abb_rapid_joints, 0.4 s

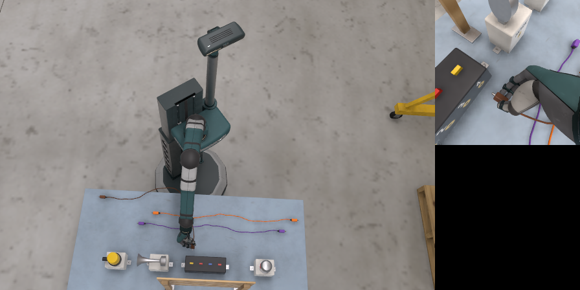R joints 38 49 97 18 93, 544 -339 889, 57 32 -76, -40 -70 -59, 11, tips 14 29 124, 24 56 125, 6 55 125. Torso joints 709. Base. Camera 878 -536 3116, -31 27 -91, 56 83 5
MoveAbsJ [38.2,49.4,97.0,17.7,93.4], vmax, fine, tool0;
g_MoveTo 11.2;
Set_thumb [14.5,29.2,124.3];
Set_index [24.0,56.1,125.5];
Set_middle [6.5,54.7,125.3];
Set_torso [709.1];
Set_base [0.0,0.0,0.0];

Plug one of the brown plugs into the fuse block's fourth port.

MoveAbsJ [38.3,50.9,93.4,20.7,94.9], vmax, fine, tool0;
g_MoveTo 0.0;
Set_thumb [16.3,43.3,120.3];
Set_index [22.6,49.9,123.2];
Set_middle [5.8,47.4,121.9];
